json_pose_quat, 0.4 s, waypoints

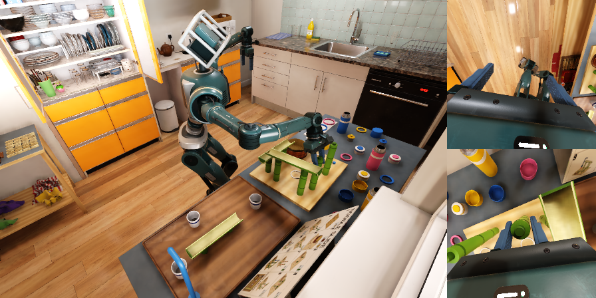R 542 -441 192, 21 -31 -93, -84 -55 -1, 36. L 302 359 388, 1 0 -100, 34 -94 1, 110. Base. Camera 131 -1189 896, -2 79 -62, 100 -3 -6
{"right": {"position": [0.542, -0.441, 0.192], "rotation": [0.087, 0.863, -0.468, 0.167], "gripper": 0.036}, "left": {"position": [0.302, 0.359, 0.388], "rotation": [0.002, 0.985, 0.173, 0.003], "gripper": 0.110}, "base": [0.000, 0.000, 0.000]}

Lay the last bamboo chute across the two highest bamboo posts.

{"right": {"position": [0.542, -0.441, 0.197], "gripper": 0.043}}
